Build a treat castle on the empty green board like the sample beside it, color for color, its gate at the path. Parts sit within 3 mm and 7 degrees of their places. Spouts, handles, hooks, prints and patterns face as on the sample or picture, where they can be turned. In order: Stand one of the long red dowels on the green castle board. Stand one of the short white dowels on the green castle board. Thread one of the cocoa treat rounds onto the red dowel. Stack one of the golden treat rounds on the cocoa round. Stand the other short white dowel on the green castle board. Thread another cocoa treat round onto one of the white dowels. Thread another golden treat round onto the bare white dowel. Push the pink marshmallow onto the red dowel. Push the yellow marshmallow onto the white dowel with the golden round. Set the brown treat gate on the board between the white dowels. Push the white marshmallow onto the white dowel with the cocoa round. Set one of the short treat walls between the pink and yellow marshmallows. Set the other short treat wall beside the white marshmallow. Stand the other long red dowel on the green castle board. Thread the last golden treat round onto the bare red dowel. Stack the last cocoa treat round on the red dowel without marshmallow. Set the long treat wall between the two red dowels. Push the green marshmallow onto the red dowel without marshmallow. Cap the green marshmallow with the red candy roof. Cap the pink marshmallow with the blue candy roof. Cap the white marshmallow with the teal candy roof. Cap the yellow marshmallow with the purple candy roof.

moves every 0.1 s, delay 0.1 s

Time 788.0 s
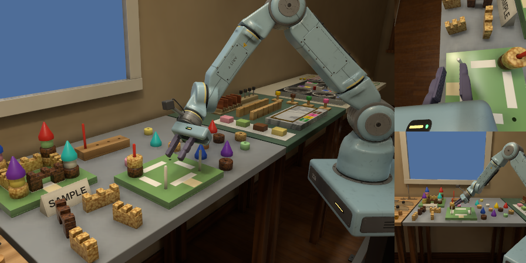C519 R486584444458563435415498553033e562492489

R536505541513493492500
R536506542512493493500
R537507543511494494500
R536507542509495495500
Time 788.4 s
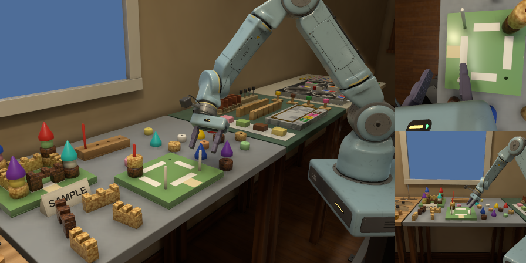C519 R503585464473580446410499543055e573484489

R534509539507496496500
R528513531505497497500
R520515522504498498500
R510514512
